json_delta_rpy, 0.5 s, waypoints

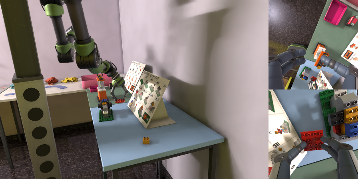R 411 114 102, 1 -1 -100, -86 51 -1, 38, tips 0 -27 146, 12 28 147, -12 28 147. L 325 612 362, 0 -1 -100, 100 7 0, 35, tips 0 26 129, 12 -26 131, -12 -26 131. Base. Camera -111 -1032 492, 47 84 -26, 86 -50 -6

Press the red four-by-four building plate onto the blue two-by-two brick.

{"right": {"position": {"x": -97.7, "y": 23.5, "z": 58.5}, "rotation": {"roll": 0.2, "pitch": 1.1, "yaw": 9.1}, "grip": 0.18, "thumb": {"thumb_x": 0.0, "thumb_y": 15.1, "thumb_z": -4.6}, "index": {"index_x": 0.0, "index_y": -11.2, "index_z": -2.8}, "middle": {"middle_x": 0.0, "middle_y": -12.5, "middle_z": -3.0}}, "left": {"position": {"x": -0.2, "y": -0.1, "z": 0.2}, "thumb": {"thumb_x": 0.0, "thumb_y": -0.7, "thumb_z": -0.2}, "index": {"index_x": 0.0, "index_y": 0.4, "index_z": -0.7}, "middle": {"middle_x": 0.0, "middle_y": 0.4, "middle_z": -0.7}}}
